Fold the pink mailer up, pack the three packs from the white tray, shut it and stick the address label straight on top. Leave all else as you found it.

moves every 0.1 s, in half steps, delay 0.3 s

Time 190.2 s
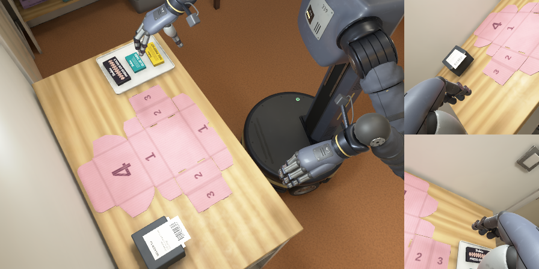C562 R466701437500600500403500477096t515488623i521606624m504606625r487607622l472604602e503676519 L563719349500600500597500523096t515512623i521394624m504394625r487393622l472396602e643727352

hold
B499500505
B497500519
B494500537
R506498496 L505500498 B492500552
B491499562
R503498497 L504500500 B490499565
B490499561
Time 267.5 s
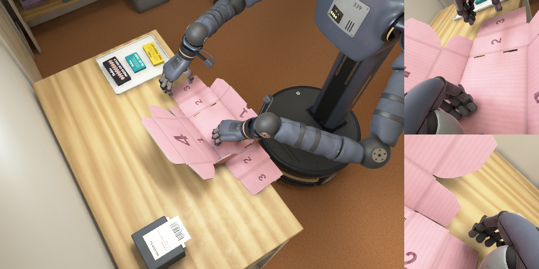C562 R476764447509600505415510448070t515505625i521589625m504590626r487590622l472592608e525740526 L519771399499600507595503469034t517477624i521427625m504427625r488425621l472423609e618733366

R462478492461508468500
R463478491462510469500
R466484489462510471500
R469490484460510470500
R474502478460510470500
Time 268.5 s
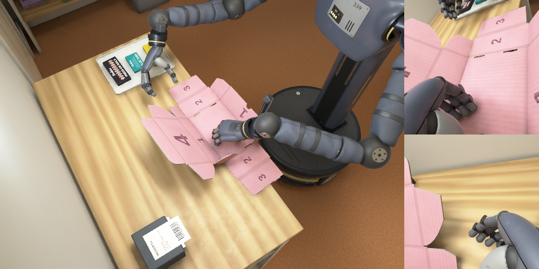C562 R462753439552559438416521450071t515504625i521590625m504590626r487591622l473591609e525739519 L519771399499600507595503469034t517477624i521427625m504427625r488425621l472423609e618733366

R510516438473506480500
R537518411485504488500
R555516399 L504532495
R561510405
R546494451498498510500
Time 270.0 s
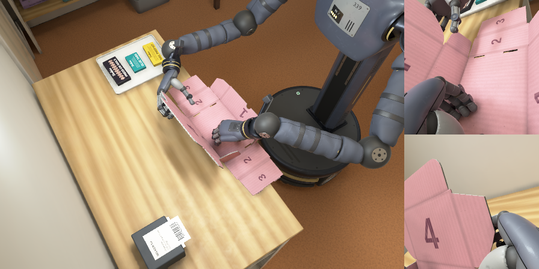C562 R479751417557536426426482435071t515504625i521590625m504590626r487591622l473591609e536749509 L519771399500600507595503469035t517477624i521427625m504427625r488425621l472423609e618733366

R502502507490484543500
R502504507490484543500i501500500
R502506507490486543500
R502508507492486544500
R500510504493486542500
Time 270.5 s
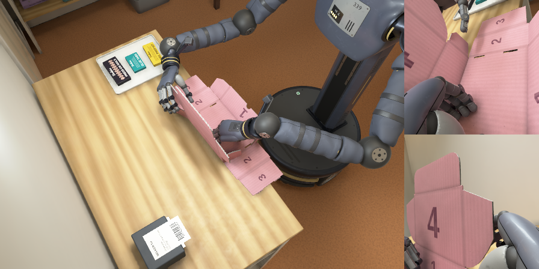C562 R480752421549551429450450429072t515504625i520590625m504590626r487591622l473591609e535748509 L519771399499600507595503469035t517477624i521427625m504427625r488425621l472423609e618733366

R500512504491486541500
R500512504490486543500
R499512504492486544500
R499512504494486540500
R497510501495490524500
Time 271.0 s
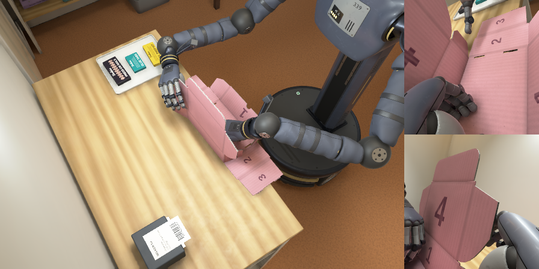C562 R481753423535562430484430431072t515504625i521590625m504590626r487591622l473591609e534747509 L519771399499600507595503469035t517477624i521427625m504427625r488425621l472423609e618733366

hold
R497506497
hold
R497504497499500504500
R492504493492494516500
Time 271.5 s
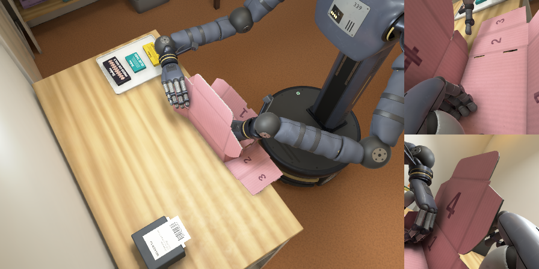C562 R481755425524566429511425435072t515504625i521590625m504590626r487591622l473591609e532745509 L519771399499600507595503469035t517477624i521427625m504427625r488425621l473423609e618733366

R486502486485490529500
R484500481479494535500
R485502477476502531500
R484504473473512520500i499500500
R484506468472520507500
R482512468489522490500
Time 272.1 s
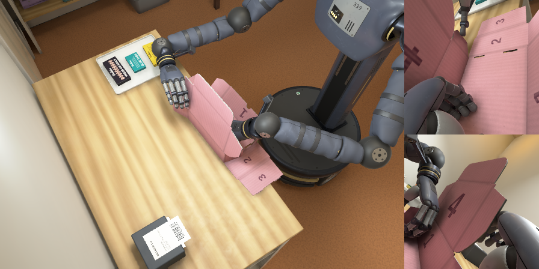C562 R479754423516562423528422444072t515504625i521590625m504590626r487591622l473591609e530742506 L519771399499600507595503469035t517477624i521427625m504427625r488425621l473423609e618733366

R481516472508520473500
R480514473518520464500i501500500
R480516473520520463500
R483518472522518463500
R485518471522518463500
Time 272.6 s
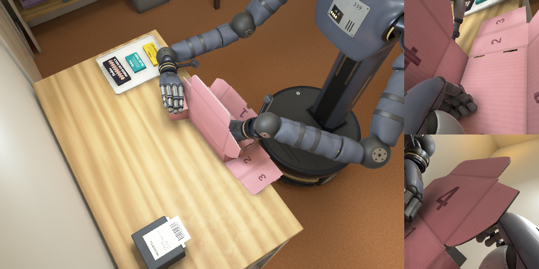C562 R474755415504551414520416450072t515504625i520590625m504590626r487591622l473591609e534744501 L519771399499600507595503469035t517477624i521427625m504427625r488425621l473423609e618733366

R490520469520518463500t500499500
R494522466520518463500
R497524463521518461500t501500500
R501520464518518464500t502500500
R501516475511512476500t503501500
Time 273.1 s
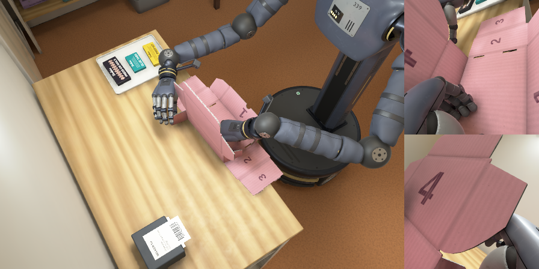C562 R471759410510565425483427434072t513503624i521590625m504590626r487591622l473591609e534744500 L519771399499600507595503469035t517477624i521427625m504427625r488425621l473423609e618733366

hold
Rt504502500
hold
R493502502t504498500i500504500m500504500r500505500l500505498
R458494532t504492501i500508500m500508500r500509500l500508497
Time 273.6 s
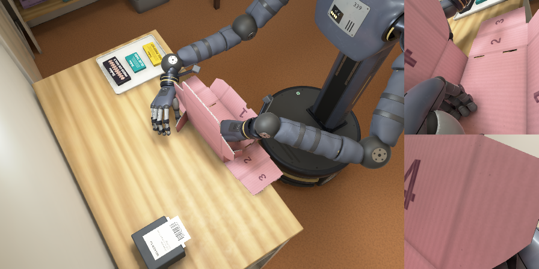C562 R471762404519571432460443429074t513502624i521590625m504590626r487591622l473591609e534743498 L519771399499600507595503469035t517477624i521427625m504427625r488425621l473423609e618733366

R426488568504504500500t503491500
R429486595516514504500t499495500r500504500e472496569
R457488604527524508500e499528596
R507490596528526510500l499502499
R546494583523522508500t499501500
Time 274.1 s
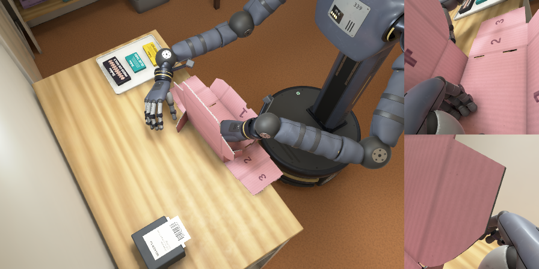C562 R464760412518572433459443429087t517496625i521597625m504597626r487598622l473597606e530740501 L519771399499600507595503469034t517476624i521427625m504427625r488425621l473423609e618733366

R575498575519518505500
R593498571518514504500
R602500570517512506500e573540585
R604500570515512506500e577532575
R604500570516512504500e578524572
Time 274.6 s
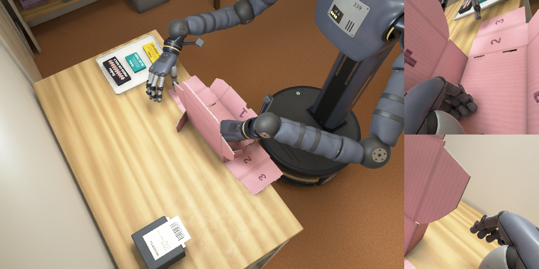C562 R467758438499586449448456427088t516495624i521598625m504598626r487599622l472597606e537752528 L519771399499600507595503469034t517477624i521427625m504427625r488425621l473423609e618733366

R603502568516510504500e579516568
R601508537509502505500
R598518489498490506500
R586526440489480507500
R572526409487476506500
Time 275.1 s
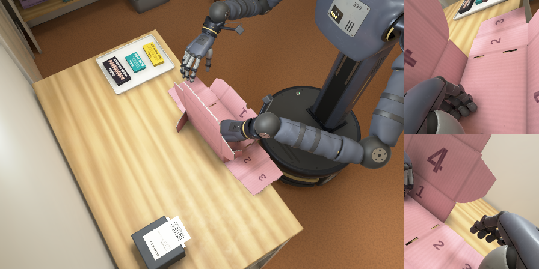C562 R496757459488592462441463428088t515495624i521598625m504598626r487599622l472597606e559760550 L519771399499600507595503469034t517477624i521427625m504427625r488425621l473423609e618733366

R556520389490482505500
R544510380
R528502408498498499500e516522412
R510500457
hold
